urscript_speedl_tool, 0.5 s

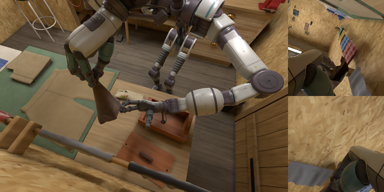R -137 306 222, -25 94 -23, -68 -34 -65, 0, tips 22 50 153, 31 64 155, 5 58 153. L -28 598 219, -45 -56 -70, 84 0 -55, 119, tips 21 13 152, 30 -130 154, 5 -130 155. Camera 1690, 2 88 48, 100 -2 0

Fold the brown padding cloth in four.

speedl(in_tool([0.000, 0.000, 0.000, 0.00, 0.00, 0.00]), a=5) # right
rq_move(254) # right
set_thumb([0.000, 0.000, 0.000]) # right
set_index([0.000, 0.000, 0.000]) # right
set_middle([0.000, 0.000, 0.000]) # right
speedl(in_tool([0.000, 0.000, 0.000, 0.00, 0.00, 0.00]), a=5) # left
rq_move(0) # left
set_thumb([0.000, 0.000, 0.000]) # left
set_index([0.000, 0.000, 0.000]) # left
set_middle([0.000, 0.000, 0.000]) # left
